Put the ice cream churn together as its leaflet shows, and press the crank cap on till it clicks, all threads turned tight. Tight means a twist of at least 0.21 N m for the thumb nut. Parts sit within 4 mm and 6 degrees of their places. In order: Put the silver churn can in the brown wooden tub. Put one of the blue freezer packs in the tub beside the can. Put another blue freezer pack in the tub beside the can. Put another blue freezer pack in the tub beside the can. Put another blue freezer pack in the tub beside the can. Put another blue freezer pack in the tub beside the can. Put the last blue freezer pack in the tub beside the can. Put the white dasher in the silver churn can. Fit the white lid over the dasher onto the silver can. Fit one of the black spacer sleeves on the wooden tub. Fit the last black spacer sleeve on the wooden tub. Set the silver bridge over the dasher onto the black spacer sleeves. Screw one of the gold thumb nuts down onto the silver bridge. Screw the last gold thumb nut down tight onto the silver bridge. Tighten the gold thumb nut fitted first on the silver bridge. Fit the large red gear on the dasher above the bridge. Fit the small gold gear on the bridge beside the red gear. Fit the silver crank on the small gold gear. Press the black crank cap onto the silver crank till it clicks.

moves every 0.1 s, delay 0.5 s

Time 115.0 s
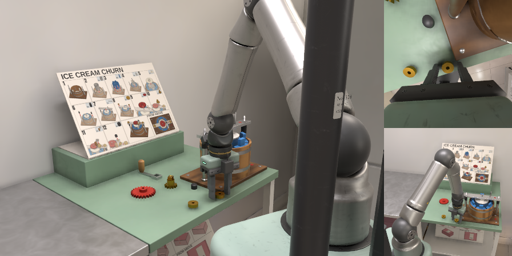C516 R520628510500600500583500556047e542489475

hold
hold
hold
R500488500
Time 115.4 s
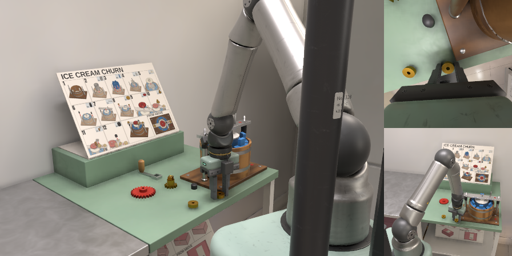C516 R520628510500600500583500556029e542489475

R500474501
R501460503500497500500
R504453508500494500500
R506450515500490500500
R509452521500486500500
R511456528500483500500
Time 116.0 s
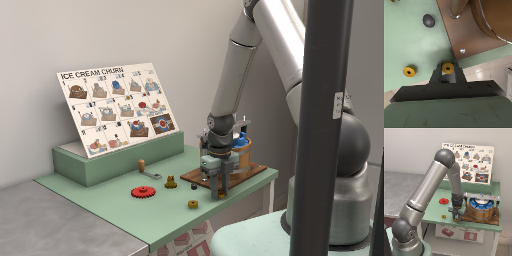C516 R520626510500600500583500556029e543488474

R513459532499481500500
R514463535499479500500
R516466538500478500500
R517469541501479500500
